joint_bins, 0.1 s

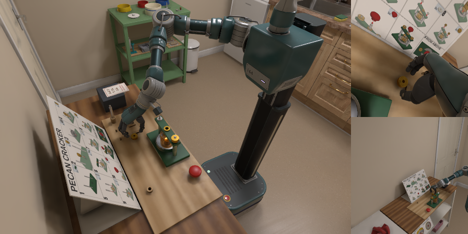R joints 95 37 -117 100 -132 56 -93, 606 -105 44, 0 0 -100, 100 -7 0, 45, tips 15 17 124, 24 77 125, 6 77 126, -10 41 66, -21 39 60. Torso joints 719. Base. Camera 728 528 746, -32 -64 -70, -90 44 2

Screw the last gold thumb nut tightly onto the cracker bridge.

125 128 128 127 125 127 130 119 128 128 128 128 128 128 128 128 128 128 128 128 128 128 128 128 128 128 128
